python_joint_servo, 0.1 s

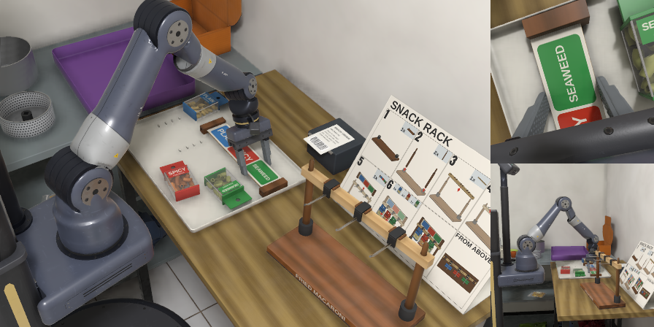R joints -2 49 85 -25 53 -62, 522 -58 20, -6 -33 -94, -99 17 0, 64. Torso joints 451. Base. Camera -328 -943 1121, 50 55 -67, 74 -68 0
arm.servo_j([-0.034, 0.859, 1.488, -0.431, 0.917, -1.080])
arm.gripper.move(0.064)
torso.move(0.451)
base.move(0.000, 0.000, 0.000)

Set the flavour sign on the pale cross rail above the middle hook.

arm.servo_j([-0.033, 0.838, 1.487, -0.424, 0.939, -1.092])
arm.gripper.move(0.054)
